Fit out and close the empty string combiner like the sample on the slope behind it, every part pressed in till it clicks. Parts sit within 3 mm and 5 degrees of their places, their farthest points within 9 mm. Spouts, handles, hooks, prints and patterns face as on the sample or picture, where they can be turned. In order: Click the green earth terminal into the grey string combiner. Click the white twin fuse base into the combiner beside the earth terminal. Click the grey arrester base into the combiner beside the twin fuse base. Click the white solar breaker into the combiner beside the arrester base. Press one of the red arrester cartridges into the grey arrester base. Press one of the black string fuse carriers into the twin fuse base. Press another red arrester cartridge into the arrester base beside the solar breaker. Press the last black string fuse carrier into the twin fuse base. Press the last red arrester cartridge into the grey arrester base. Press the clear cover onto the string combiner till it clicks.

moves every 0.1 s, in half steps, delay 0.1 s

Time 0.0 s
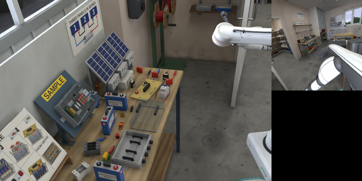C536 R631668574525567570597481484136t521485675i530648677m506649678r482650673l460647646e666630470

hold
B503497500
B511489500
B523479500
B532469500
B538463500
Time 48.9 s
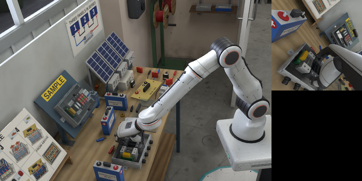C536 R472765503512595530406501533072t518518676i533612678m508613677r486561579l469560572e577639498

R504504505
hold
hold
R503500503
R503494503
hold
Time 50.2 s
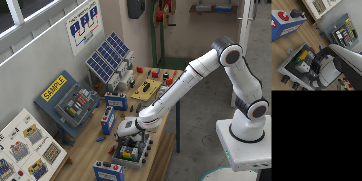C536 R473762504512595530405501532078t521516676i534615678m509616678r486561579l469560572e579637499

R503438501t500495500i500505500m500505500r500499502l500499502
R503424501t501491500i500511500m500510500
R503432501t501489500i499515500m500515500r500497509l501497507
R503450501i499510500m500510500r500498506l502496507
R501476502t500497500i500503500m500504500l501498508
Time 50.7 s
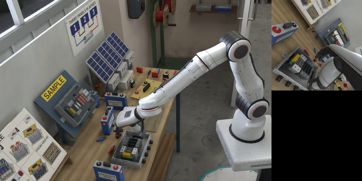C536 R473746504511595530405501532104t521505676i534630678m509630678r486558587l469556578e587634501

Ri500498500m500498500r500500503l501499505
Rl500501504
Rr500500503l501500503
R503494501r500500503
R503478501r500500503
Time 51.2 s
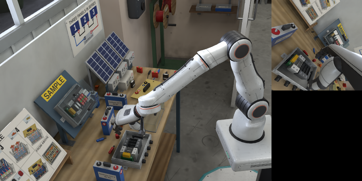C536 R473745504512595530405501532102t521504676i534628678m509628678r486558591l470555585e587634501

R503456501r500500503
R503428501r500499502
R503408501
R503398501
R503396501
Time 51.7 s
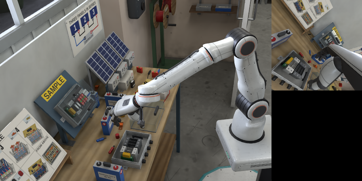C536 R472726503511595530405501532102t521504676i534628678m509628678r486557594l470555585e594631503

R503396501
R503396503
R503398503
R503404501
R503422501
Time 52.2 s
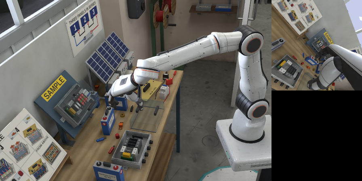C536 R473698503511595530405501532102t521504676i534628678m509628678r486557594l470555585e599630504

R503444501
R503474501
hold
hold
hold
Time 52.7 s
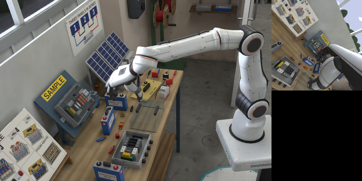C536 R473691503512595530405501532102t521504676i534628678m509628678r486557594l470555585e599630504

hold
R501498504
hold
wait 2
B498497500
B495488500
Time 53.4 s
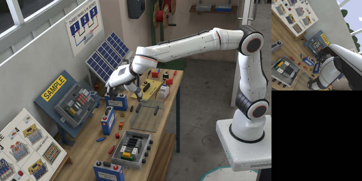C536 R472691504512595530405501532102t521504676i534628678m509628678r486557594l470555585e599630504

B490474500
B485460500
B481451500
B479446500
B479445500
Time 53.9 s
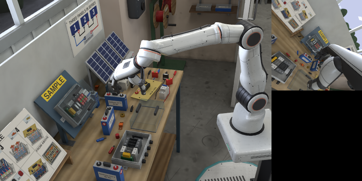C536 R479691523512595530405501532102t521504676i534628678m509628678r486557594l470555585e606630526

B479447500
B482453500
B486463500
B490474500
B495488500
